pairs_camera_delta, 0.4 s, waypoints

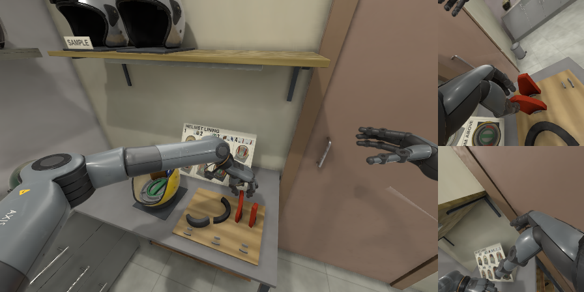R 384 -1 416, -87 -5 50, 43 -58 69, 96, tips 17 -13 122, 29 106 123, 6 107 125, -18 107 121. L 89 173 601, 7 84 54, -99 1 12, 27, tips 17 -24 124, 25 -67 125, 6 -68 125, -13 -40 66. Base. Camera 612, 0 -83 -55

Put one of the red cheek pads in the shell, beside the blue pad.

R: position x=+1 y=+0 z=+0 | L: position x=+0 y=+8 z=+6 rotation rx=+0.1 ry=+0.0 rz=+0.0 grip=-15 thumb thumb_x=+0 thumb_y=-6 thumb_z=+0 index index_x=-1 index_y=+11 index_z=+0 middle middle_x=+0 middle_y=+10 middle_z=+0 ring ring_x=+0 ring_y=+0 ring_z=+0 | base forward=+0 left=+0 turn_left=+0.0
